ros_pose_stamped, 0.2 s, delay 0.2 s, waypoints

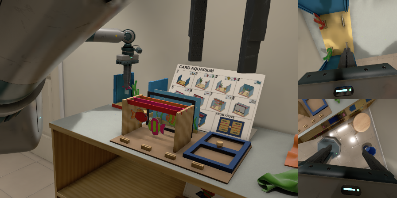R 419 -384 385, 0 -1 -100, 0 -100 1, 128. L 531 556 132, -1 0 -100, -83 -56 1, 2. Base. Camera 174 -728 423, 34 90 -26, 94 -34 5
right_pose: {position: {x: 0.4190, y: -0.3837, z: 0.3846}, orientation: {x: 1.000, y: 0.001, z: -0.001, w: 0.004}}
right_gripper: {position: 0.1280}
left_pose: {position: {x: 0.5307, y: 0.5562, z: 0.1319}, orientation: {x: 0.882, y: -0.471, z: -0.003, w: 0.002}}
left_gripper: {position: 0.0024}
base: {forward: 0.0000, left: 0.0000, turn_left: 0.000}

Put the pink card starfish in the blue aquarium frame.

right_pose: {position: {x: 0.4190, y: -0.3840, z: 0.3844}, orientation: {x: 1.000, y: 0.000, z: -0.001, w: 0.000}}
left_pose: {position: {x: 0.5308, y: 0.5625, z: 0.0962}, orientation: {x: 0.882, y: -0.471, z: -0.001, w: -0.002}}
left_gripper: {position: 0.0000}
